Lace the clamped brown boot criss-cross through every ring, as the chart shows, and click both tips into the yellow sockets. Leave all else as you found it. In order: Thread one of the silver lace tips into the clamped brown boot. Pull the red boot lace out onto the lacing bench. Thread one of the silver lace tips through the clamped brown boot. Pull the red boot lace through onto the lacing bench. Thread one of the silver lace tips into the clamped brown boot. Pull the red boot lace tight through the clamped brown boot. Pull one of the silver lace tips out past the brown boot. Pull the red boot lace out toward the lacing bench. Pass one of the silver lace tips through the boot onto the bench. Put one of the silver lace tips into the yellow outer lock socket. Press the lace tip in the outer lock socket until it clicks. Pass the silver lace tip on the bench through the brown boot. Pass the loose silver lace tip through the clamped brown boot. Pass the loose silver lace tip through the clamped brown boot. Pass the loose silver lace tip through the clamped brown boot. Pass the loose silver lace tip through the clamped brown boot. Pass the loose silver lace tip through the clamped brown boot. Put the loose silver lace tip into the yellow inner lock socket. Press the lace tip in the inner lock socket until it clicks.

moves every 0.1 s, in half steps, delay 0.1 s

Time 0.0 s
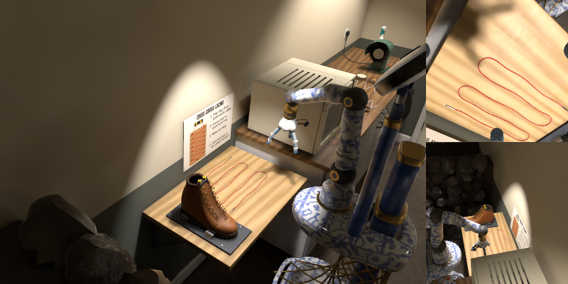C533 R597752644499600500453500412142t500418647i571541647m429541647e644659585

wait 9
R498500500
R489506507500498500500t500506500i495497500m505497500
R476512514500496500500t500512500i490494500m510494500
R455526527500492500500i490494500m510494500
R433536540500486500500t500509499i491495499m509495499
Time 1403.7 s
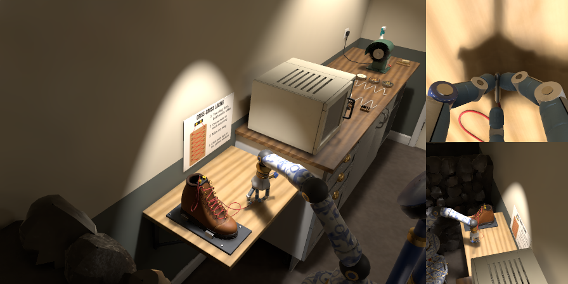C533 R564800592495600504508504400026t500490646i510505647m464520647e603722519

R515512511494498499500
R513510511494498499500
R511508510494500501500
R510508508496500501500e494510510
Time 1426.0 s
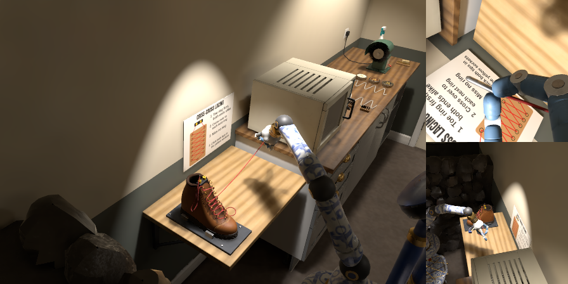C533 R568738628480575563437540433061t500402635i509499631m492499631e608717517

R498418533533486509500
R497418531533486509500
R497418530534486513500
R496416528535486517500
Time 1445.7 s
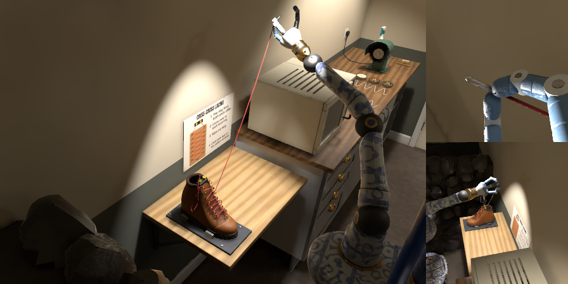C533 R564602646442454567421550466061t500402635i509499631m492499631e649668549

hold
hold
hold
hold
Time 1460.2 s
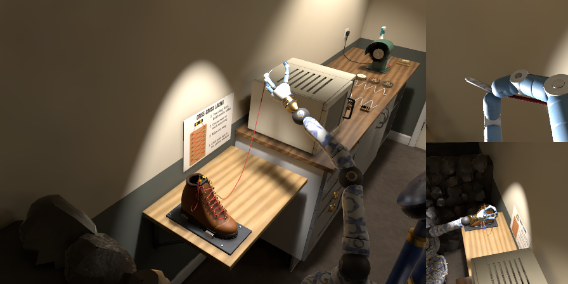C533 R563662647442454567421550466061t500402635i509498631m492499631e647729550

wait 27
R501510496495500495500
R500524492487502489500
R501548487475504481500
R503572487465508473500
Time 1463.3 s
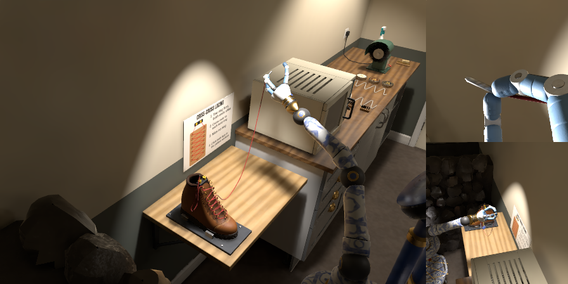C533 R563665646440459569423552464061t500402635i509498631m492499631e648726546

R509588486457512467500e466432399
R510592483455514463500e450448409
R512592483452518462500e447466430
R510592481452518462500e449482456
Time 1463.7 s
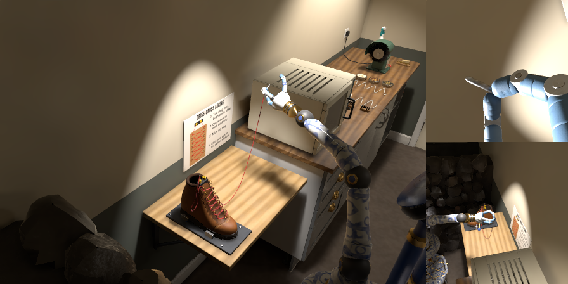C533 R563683643440492579432557454061t500402635i509498631m492499631e643713529

R509594484455520463500
R507596486455520465500
R503598485456520469500
R501598485459518475500
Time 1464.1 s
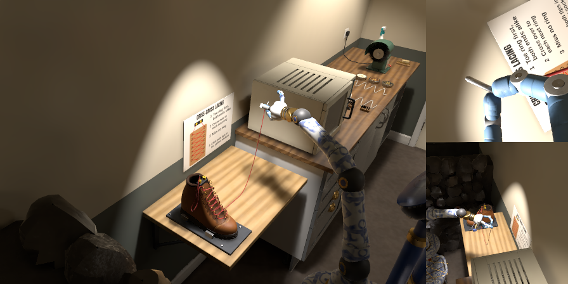C533 R565704640453532582439556444061t500402635i509498631m492499631e634711523

R499598486460518478500
R497598486459516483500
R494598485460516487500
R496598484462518488500
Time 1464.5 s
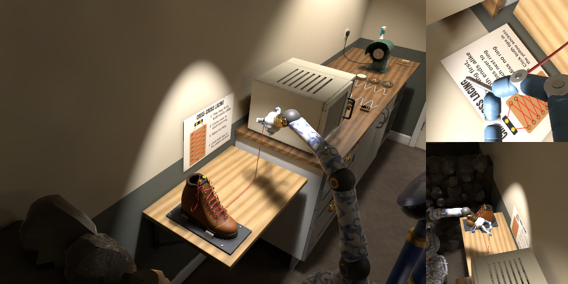C533 R566725637470560574440548436061t500402635i509498631m492499631e627715527

R496598484462518486500
R494598485462518486500
R495596487466518487500
R497586486470518486500
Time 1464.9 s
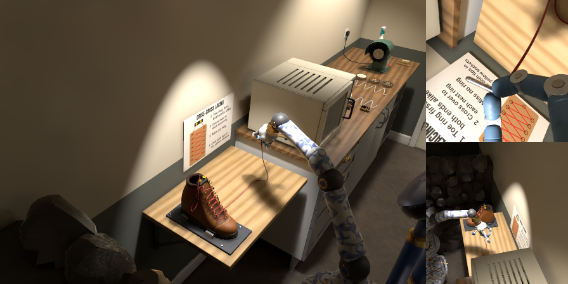C533 R566745633484580558435536433061t500402635i509498631m492499631e620722534

R498564490477514489500
R499542494484508493500
R501518496493504497500
hold
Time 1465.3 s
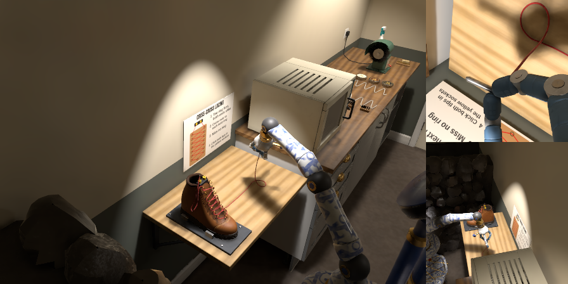C533 R565760631496590544431529434061t500402635i509498631m492499631e613730541

R500500500
hold
hold
hold
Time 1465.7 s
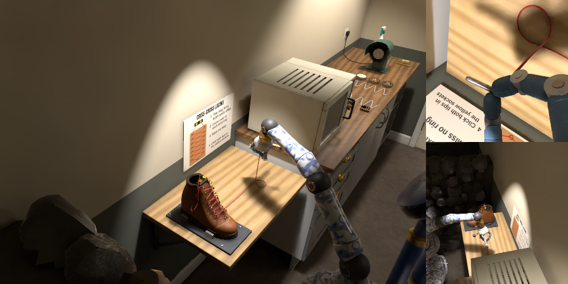C533 R565761630496590544431529434061t500402635i509498631m492499631e613730541

hold
hold
hold
hold
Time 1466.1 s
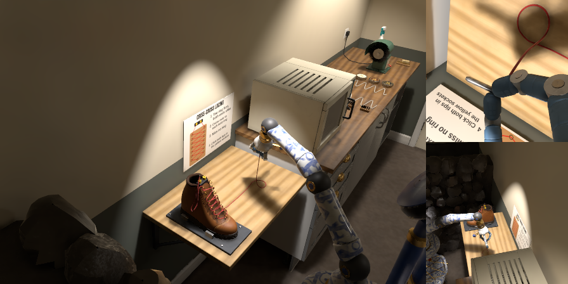C533 R565761630496590544431529434061t500402635i509498631m492499631e613730541

hold
hold
hold
hold
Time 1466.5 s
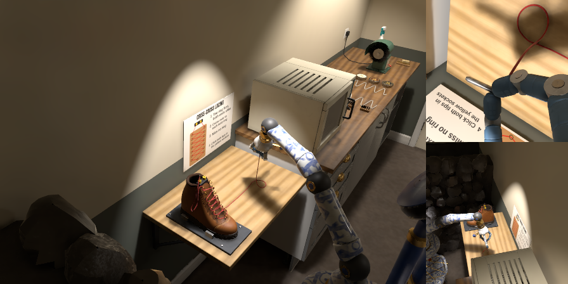C533 R565761630496590544431529434061t500402635i509498631m492499631e613730541

hold
hold
hold
hold
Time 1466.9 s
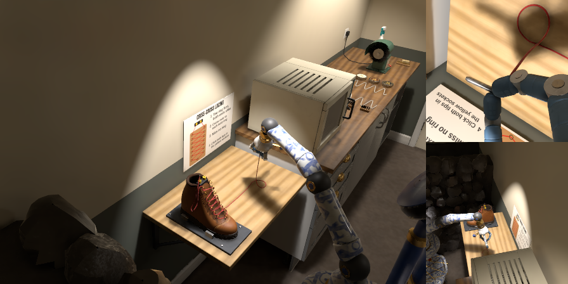C533 R565761630496590544431529434061t500402635i509498631m492499631e613730541

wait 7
R497500495497506505500
R495500487494516510500
R490500476490532517500
R484500465487546522500
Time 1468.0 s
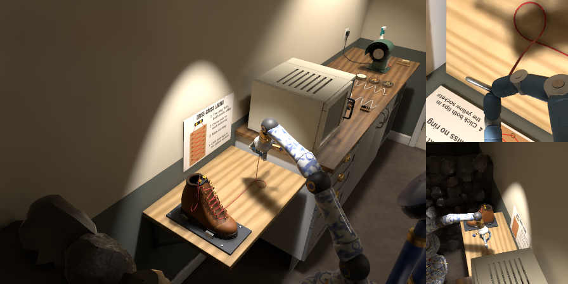C533 R565761629495591542427525437061t500402635i509498631m492499631e613730541

R477502452482560529500
R474502442477572532500
R475502438473578533500
R471504439472580531500
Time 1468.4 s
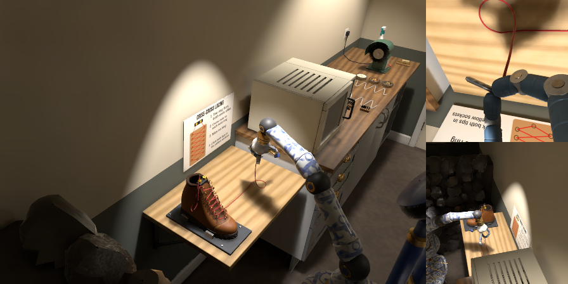C533 R561761620493594532405503470061t500402635i509498631m492499631e612729539

R471504439471582527500
R473502438469582526500
R470504441469582528500
R468504444472580531500
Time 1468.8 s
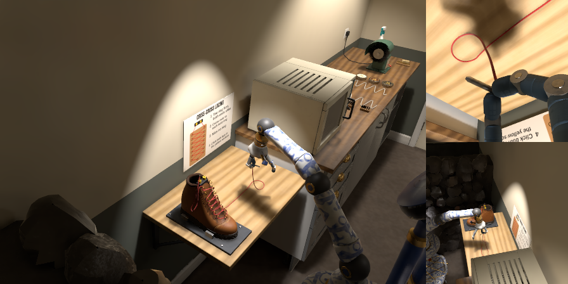C533 R555762607488598518406483530061t500402635i509498631m492499631e611727536

R464506453475576541500
R459506458477572551500
R458506462476570555500
R456506463472566558500
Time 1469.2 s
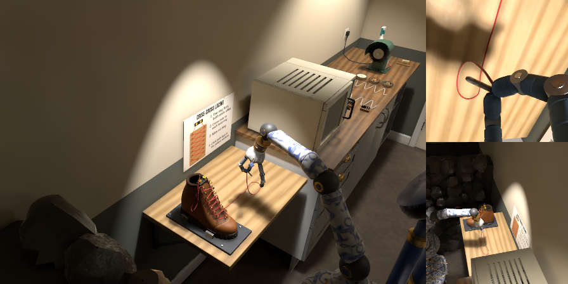C533 R546763596468594511443472577061t500402635i509498631m492499631e617719527

R457508465467564559500
R457508465460560559500
R455508465456556558500
R455508465455550554500
